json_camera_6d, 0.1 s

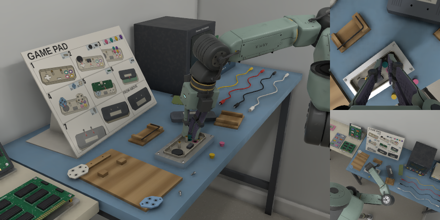R 69 58 970, -17 80 57, 93 -6 36, 13. Base. Camera 487, 0 -91 -41
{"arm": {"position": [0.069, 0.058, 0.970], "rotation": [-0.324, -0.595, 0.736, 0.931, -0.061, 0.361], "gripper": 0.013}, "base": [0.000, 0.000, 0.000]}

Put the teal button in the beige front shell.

{"arm": {"position": [0.069, 0.061, 0.972], "rotation": [-0.324, -0.595, 0.736, 0.930, -0.060, 0.362], "gripper": 0.009}, "base": [0.000, 0.000, 0.000]}
